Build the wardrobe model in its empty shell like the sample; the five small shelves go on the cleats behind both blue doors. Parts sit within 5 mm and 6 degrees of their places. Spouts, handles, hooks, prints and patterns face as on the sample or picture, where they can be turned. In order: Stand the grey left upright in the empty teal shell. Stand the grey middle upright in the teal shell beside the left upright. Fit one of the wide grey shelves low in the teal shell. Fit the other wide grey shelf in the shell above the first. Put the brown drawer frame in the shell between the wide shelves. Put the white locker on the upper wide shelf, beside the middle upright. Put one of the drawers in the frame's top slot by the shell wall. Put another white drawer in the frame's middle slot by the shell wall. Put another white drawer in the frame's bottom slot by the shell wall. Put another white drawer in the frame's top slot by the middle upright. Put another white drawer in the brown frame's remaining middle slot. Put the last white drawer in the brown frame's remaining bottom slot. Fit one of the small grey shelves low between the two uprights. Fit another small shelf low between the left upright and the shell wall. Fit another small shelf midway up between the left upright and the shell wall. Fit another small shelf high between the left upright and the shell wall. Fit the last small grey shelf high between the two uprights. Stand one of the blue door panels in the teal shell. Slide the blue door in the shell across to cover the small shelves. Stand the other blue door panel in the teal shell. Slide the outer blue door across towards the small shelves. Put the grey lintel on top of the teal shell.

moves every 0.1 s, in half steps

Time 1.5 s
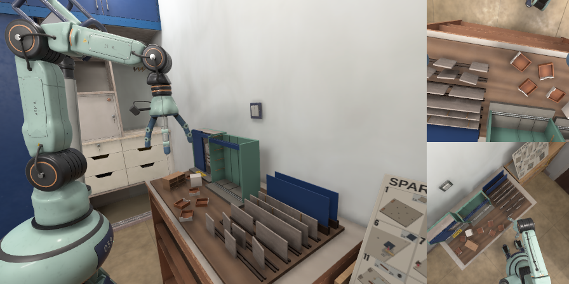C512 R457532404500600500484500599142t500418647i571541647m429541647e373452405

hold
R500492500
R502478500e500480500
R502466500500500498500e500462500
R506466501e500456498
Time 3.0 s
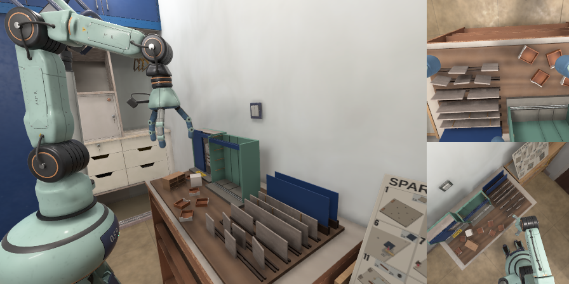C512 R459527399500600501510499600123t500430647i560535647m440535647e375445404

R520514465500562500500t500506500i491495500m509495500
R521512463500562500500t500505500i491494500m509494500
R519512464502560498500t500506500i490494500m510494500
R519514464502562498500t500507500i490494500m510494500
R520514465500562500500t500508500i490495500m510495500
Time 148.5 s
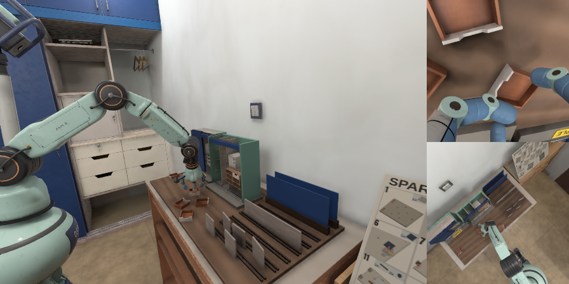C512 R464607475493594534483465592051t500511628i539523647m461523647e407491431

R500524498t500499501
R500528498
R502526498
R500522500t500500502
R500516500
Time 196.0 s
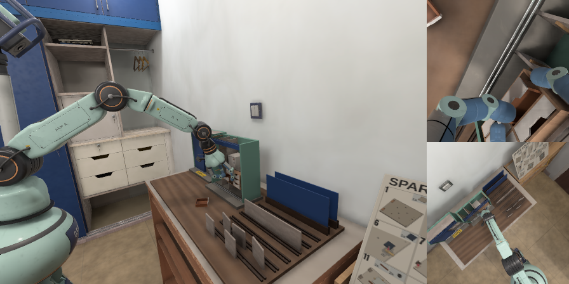C512 R500590463530594517583466543051t500510629i540523647m461522647e408492429

R491500494
R484500489t500499502
R481502485
R484502481t500500498
R493504477500502498500
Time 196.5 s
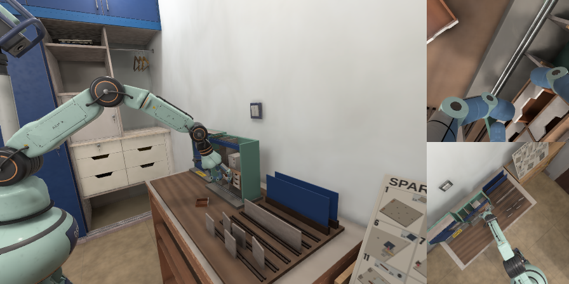C512 R496590459530594517583465543050t500509630i540523647m461522647e406488427

R503508473499502496500
R508508470501502494500t500501499
R513506473t500501499
R518504486502502498500
R523502504
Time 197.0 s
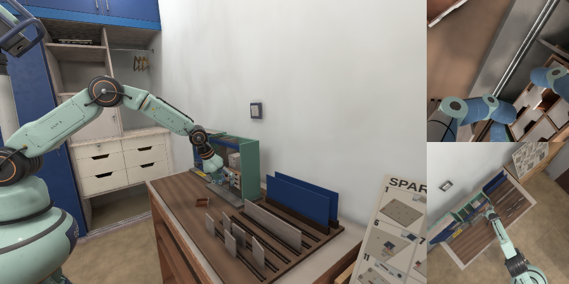C512 R500592454534592517583462541051t500511628i540523647m461522647e407488424

R523502512
R521502512t500499501
R518500509
R511500506
R507498505t500500501
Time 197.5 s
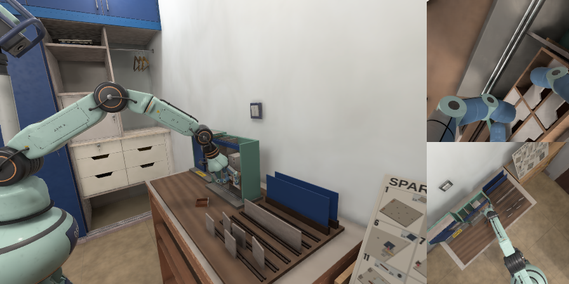C512 R504592456534592517583462541051t500510628i540522647m461522647e410493425

R502500502t500500501
Rt500500502
hold
R498500498t500499502
R486498493
R475496487500496498500t500500498
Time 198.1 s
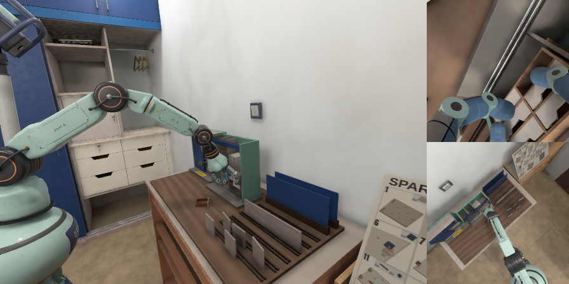C512 R503592456534592517583462541050t500509631i540522647m461522647e409492425

R468494484500486498500
R468498484498474498500
R478502490494458499500t500501498
R487506498494446499500
R490510502494440499500
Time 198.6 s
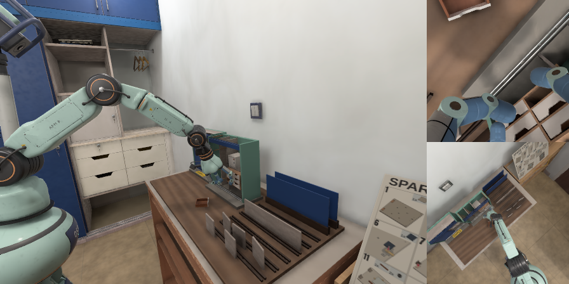C512 R497592453530592524566462565051t500510628i540522647m461522647e407487422

R490510502492440500500
R490510500492438500500
R492508502494438499500t500500501
R492508502494438499500
R490510502494438499500t500499501
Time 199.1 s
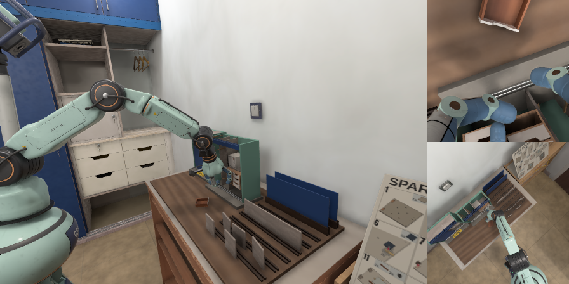C512 R494594454514594531519467592051t500511628i540522647m461523647e411492420

R491508504493440497500t500499501
R491508504491442498500
R491508504492442500500t500500502
R490510502494440499500
R490510502494438499500t500500502
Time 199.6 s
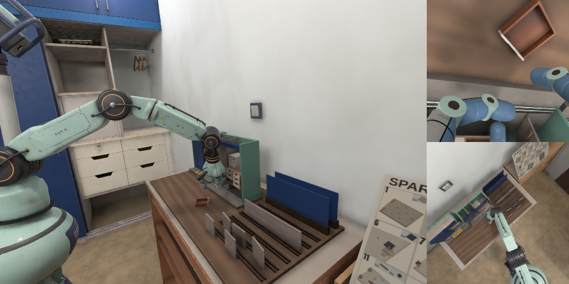C512 R491597454499596528465473590051t500510630i540522647m461523647e415500421

R491508504493440497500
R489510504493440497500t500500498
R491508504492440500500t500500498
R491510504492442500500
R491510504493440497500t500500498
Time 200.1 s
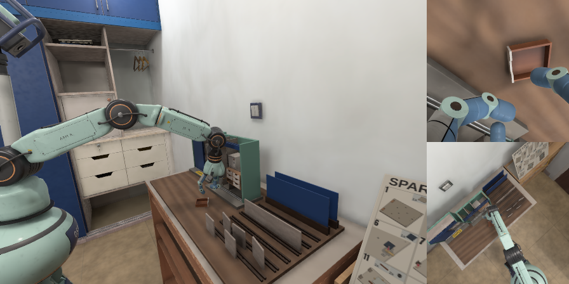C512 R488599455487597518422479559051t500510629i540522647m461523647e417508425

R489508504493440497500
R489508504494440499500
R491512504494444499500
R491518504494448499500
R495522503496466499500
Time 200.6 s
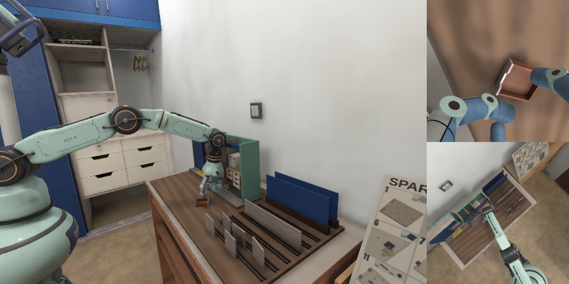C512 R485602456482598504402482511051t500510628i540522647m461523647e417513430

R496526501498482498500t500500501
R498516500498492500500
R500506500t500500501
Rt500500501
Rt500500502
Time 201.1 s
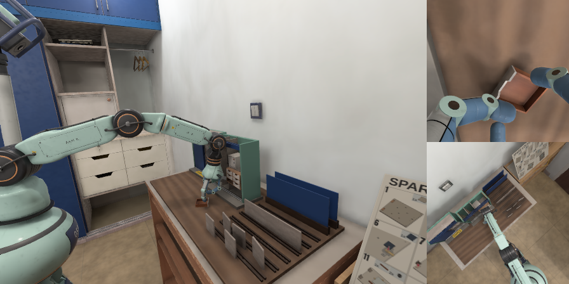C512 R484606456482598501402482503051t500510629i540522647m461522647e418516431

R500502500
R502512500t500499502
R502522498500502498500
R502526498t500500498
R502524500
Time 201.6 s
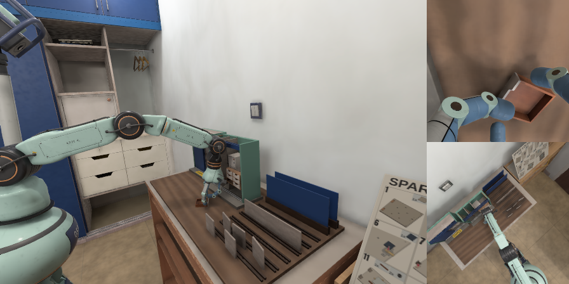C512 R485610455483598500402483504050t500509630i540522647m461522647e418517431

R502522500
R500518500t500501498
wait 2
R500500500
hold
Rt500500501i491495500m508495500
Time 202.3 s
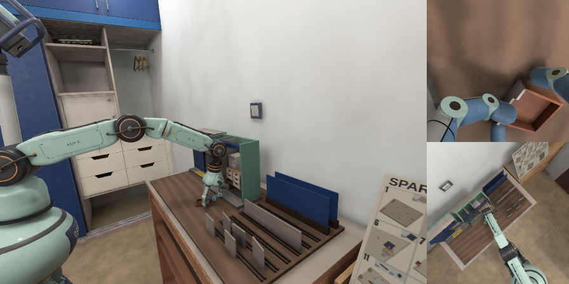C512 R485613455483598501402483504051t500511627i540522647m461522647e419520431

Ri489494500m511494500
Rt500499501i489494499m510494500
Rt500499501
Rt500499501i490496498m509496498
Rt500500501i486495497m513495497
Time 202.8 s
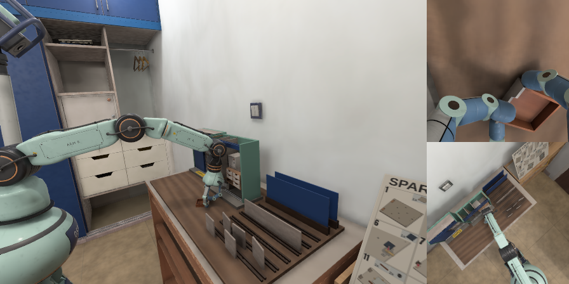C512 R485613455483598501402483504039t500510629i532517647m468517647e419520431

Rt500500502i485496497m515495497
Ri483498496m516497496
Ri482500495m518499495
Rt500500498i481501495m519500495
hold
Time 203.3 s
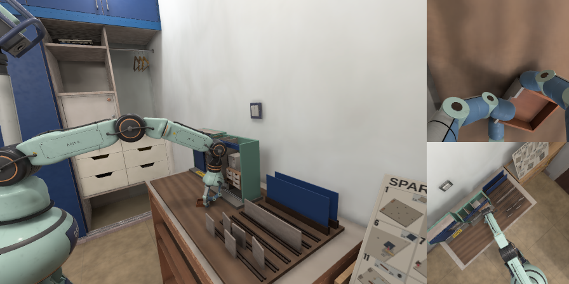C512 R485613455483598501402483504037t500510631i531516647m468516647e419520431

hold
hold
R500492500
R500482500
R500468500500502500500
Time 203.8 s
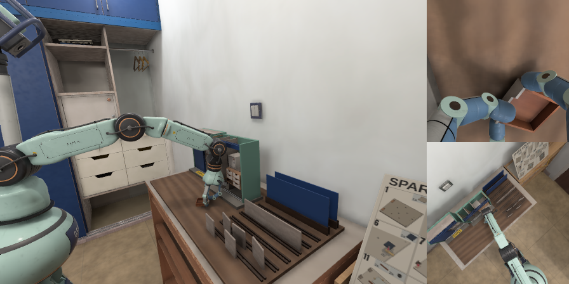C512 R485611455483599501402483504038t500510629i531517647m468517647e418519431

R500458500500504502500
R500458500500518502500
R500466500500534500500
R498480498500546500500
R498488500500556500500
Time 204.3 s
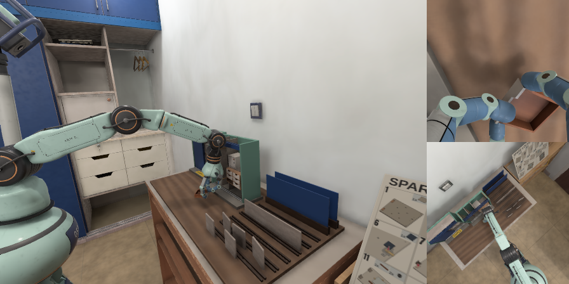C512 R485602455483598505405482526038t500510629i531517647m468517647e417512429

R498492500500560500500
R498492500500560500500
R498492498500562500500
R498492498500560500500
R498492500500560500500
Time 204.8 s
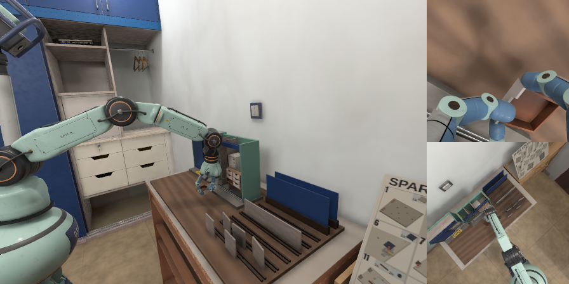C512 R484600456488598513434483573038t500509629i531517647m468517647e415504427

R498492500500560500500
R498492500500562500500
R498490500500562502500
R498490500500562502500
R498492500500560500500
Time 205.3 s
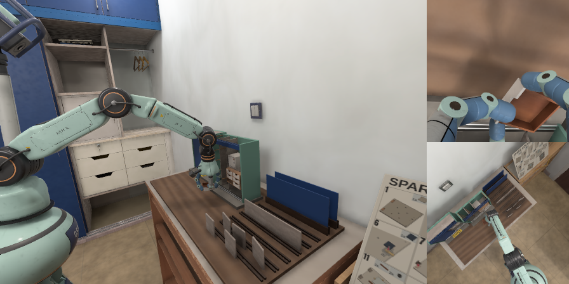C512 R484598456496598517485483597038t500510629i531517647m468517647e412497425

R498492502500560498500
R498494502500560500500
R498492500500560500500
R498492500500562500500
R498492502500562500500
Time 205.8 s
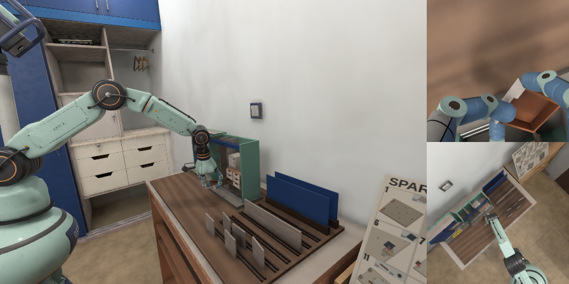C512 R484596456506599516541483590038t500510629i531517647m468517647e408490426

R496494501500560500500
R498492502500560500500
R498492502500560500500
R498492502500560500500
R500492502500558500500
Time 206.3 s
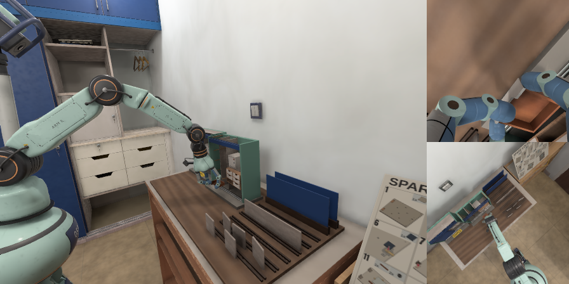C512 R483594456514599509583483554038t500510629i531517647m468517647e405486428

R512496508500544500500
R522502516500528500500
R526506517500514500500
R526506515
R516502507
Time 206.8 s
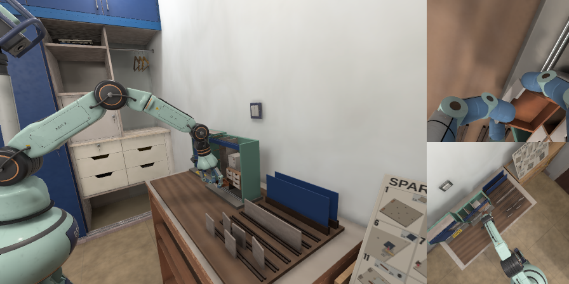C512 R489594460516599506593483532038t500510629i531517647m468517647e407491431

hold
R500500500
hold
hold
R504500501500498500500
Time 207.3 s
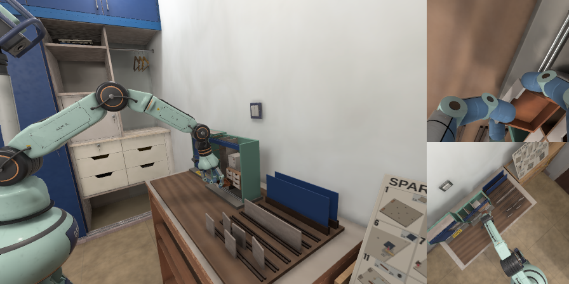C512 R489595460516599506593483533038t500510629i531517647m468517647e408492431

R509498504498496500500
R511500506
R509500506500498500500
R507500507
R505500507
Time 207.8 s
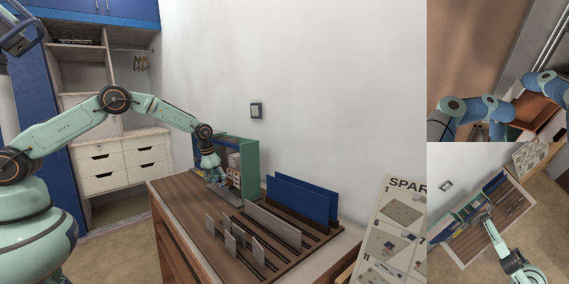C512 R492594461515599506592484535038t500510629i531517647m468517647e409495432

R507500505500498500500
R511500504500496500500
R513500502500492500500
R516500501500488498500
R518500500500486498500
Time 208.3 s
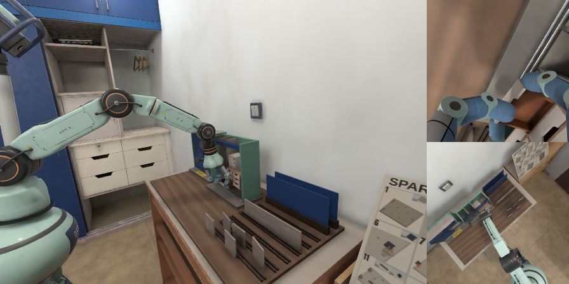C512 R495594462515599506590483541038t500509629i531518647m468517647e410498432

R520500500500486500500
R521502504
R520502506
R509502506
hold
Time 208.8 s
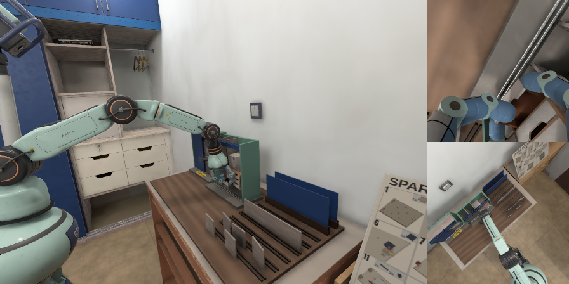C512 R499595463515599507588484545038t500510629i531518647m468517647e413503432

hold
hold
Ri507504500m493504500
Ri511506500m489506500
Ri511506500m489506500
Ri509505500m491505500
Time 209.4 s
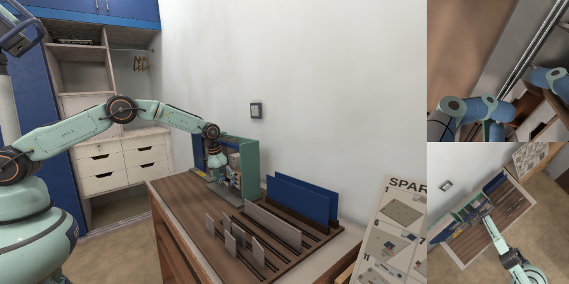C512 R499595463515599507588483545052t500510629i540523647m459523647e413503432

Rt500500501i501501500m499501500
Ri498499499m503499499
Rt500500501
Rt500500502
Rt500500501i499499500
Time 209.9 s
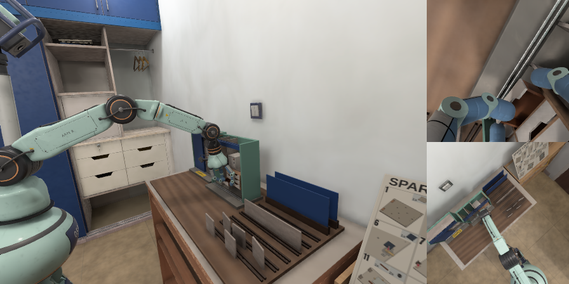C512 R499595463515599507588483545051t500509631i539523646m460522646e413503432

Rt500501498
Rt500500498
Rt500500498
Rt500500498
R493500495
R484500489
R480500484502500498500
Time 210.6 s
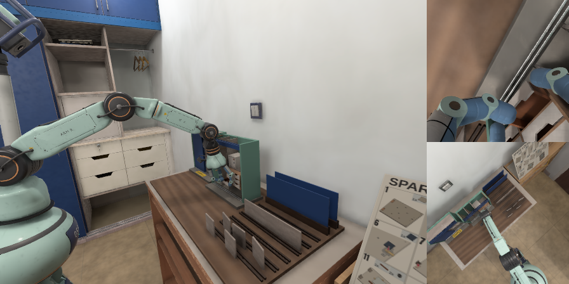C512 R497595462515599507587483545051t500510627i539522647m461522646e412501431

R484504479505500493500
R494506473507500486500t500500501
R504510469513500481500
R510512469514502479500t500500501
R513510473510502480500t500500501
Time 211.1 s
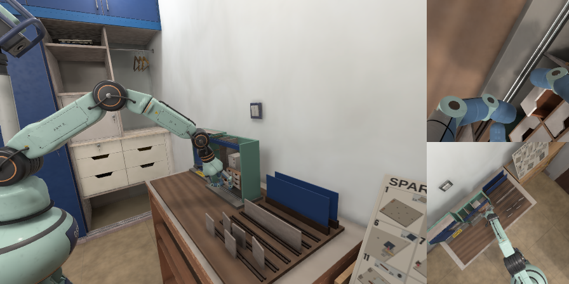C512 R497597455530594516584466542051t500510628i539522647m461522646e409491426

R518504486505502487500t500500501
R523502504503500493500t500499502
R527502513t500499502
R525502513t500499502
R518500511
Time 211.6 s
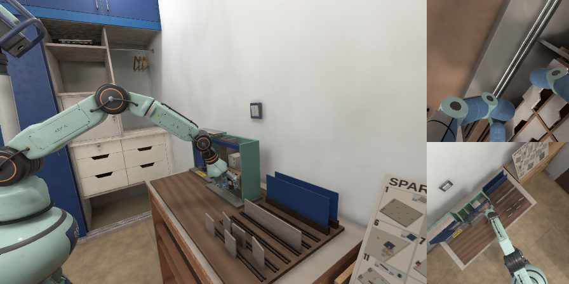C512 R504598456534592518582461542050t500509631i539522647m461522646e411494425

R512500508t500501498
R507498503
hold
Rt500500498
hold
R498500500
R489498494
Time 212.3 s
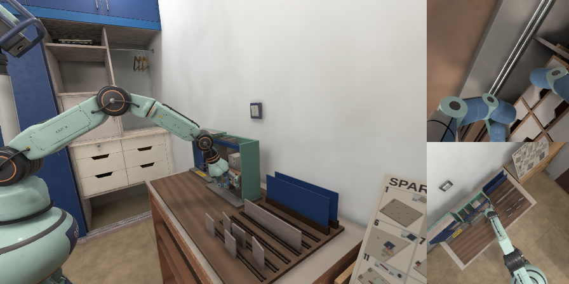C512 R505597456534592518582461542051t500510627i539522647m461522646e411496426

R477496488
R471496486503500495500t500500501
R469498488506498491500
R479500496509494486500
R490504502511492482500t500500501
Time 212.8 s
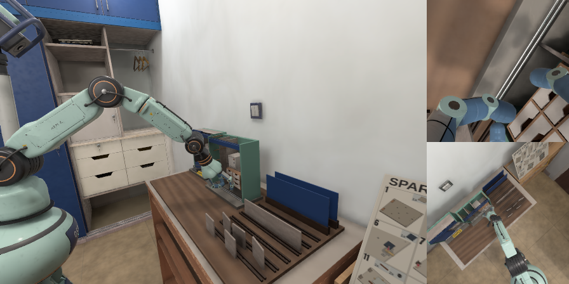C512 R498597454540589523579454541051t500510628i539522647m461522646e407488424

R499506504509494482500t500500501
R502504502505496487500t500499502
R507504503504498491500
R511502506503498493500t500499502
R512502508t500500501
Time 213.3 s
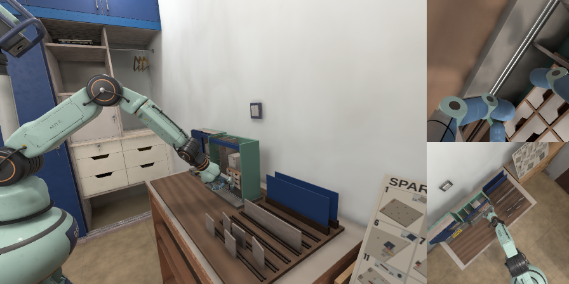C512 R500598455549582529571443541050t500509631i539522647m461522646e407487423

R512500508t500501498
R509500506
hold
R500500500t500500498
hold
R500500500
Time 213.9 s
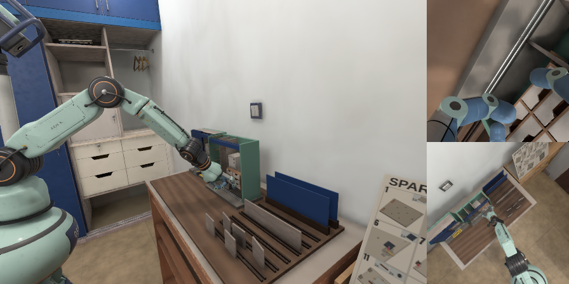C512 R501598456549582529571443541051t500510628i539522647m461522646e408489423

R507500507
R515498511
R521498514t500500501
R523500514
R521500512
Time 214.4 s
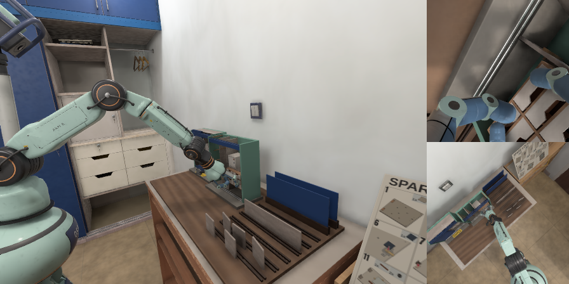C512 R505598459549582529571443541050t500510628i539522647m461522646e410492424

R518500511t500500501
R514498509t500500501m501501500
R510500508t500500502
Rt500499502
R502500502t500499502
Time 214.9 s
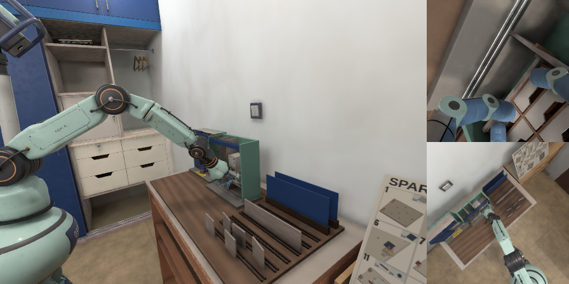C512 R509598461549582529571443541050t500510630i539522647m461523646e411494425

hold
Rt500501498
R498500498t500501498m500499500
R488498492
R476496484500502500500t500500498
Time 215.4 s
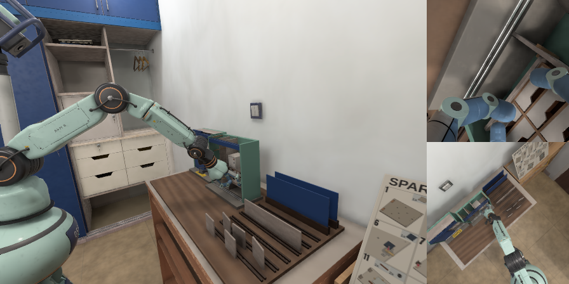C512 R507597460549582529571443541050t500510629i539522647m461522646e410493425

R463496477
R451494471t500500499
R444486466
R438478464
R433472460
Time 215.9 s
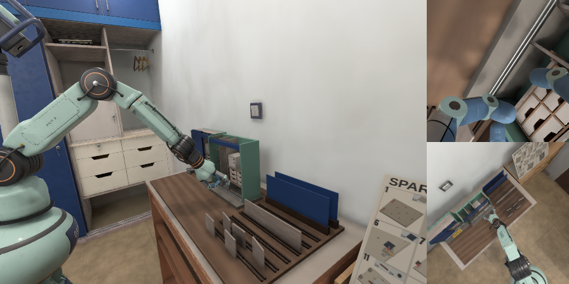C512 R493593452550582529571442541050t500510628i539522647m461522646e404482421

R428468457
R428470457t500500501
R428470457
R440474465t500500501
R454482475t500499501
